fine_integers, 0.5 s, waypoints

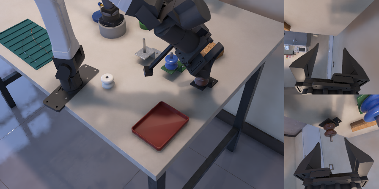R 404 -133 97, 44 56 -70, -78 63 2, 75. L 285 304 112, 81 -6 -58, 14 99 10, 75. Camera 614 -704 636, -40 55 -73, 84 53 -5
40446,-13315,9661,-10185,21642,4529,7500,28478,30378,11203,2103,21835,316,7500

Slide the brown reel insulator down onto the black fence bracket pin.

39123,-14825,16887,-10260,21453,4514,7500,28477,30375,11202,2104,21833,316,7500
